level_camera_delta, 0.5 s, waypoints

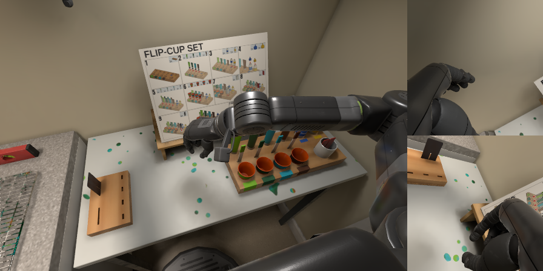R -18 448 305, -7 100 2, -90 -7 43, 8, tips 15 30 125, 16 63 125, 6 44 74, -10 40 66, -21 39 60. L -261 104 456, 0 100 0, 29 0 -96, 96, tips 15 12 123, 21 -106 124, 4 -106 125, -13 -107 122, -28 -104 102. Base. Head -17 50. Camera 617, 0 77 64, 100 0 0

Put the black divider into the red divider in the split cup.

R304513462500459500500t500500500i500500500m500500499r500500500l500500499 L499500500500500500500 B500500500 E500500
